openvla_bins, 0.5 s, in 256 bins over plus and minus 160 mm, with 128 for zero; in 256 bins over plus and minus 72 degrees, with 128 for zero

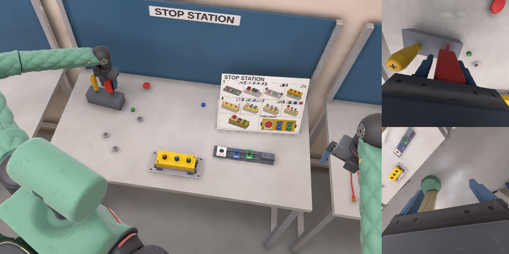R 426 125 972, -2 55 84, 80 51 -31, 110. L -412 -213 1762, -2 54 84, 96 25 -14, 58. Base. Camera 1525, 2 -54 -84

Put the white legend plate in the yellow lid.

128 128 128 128 128 128 255 126 94 76 128 129 128 134 128 128 128
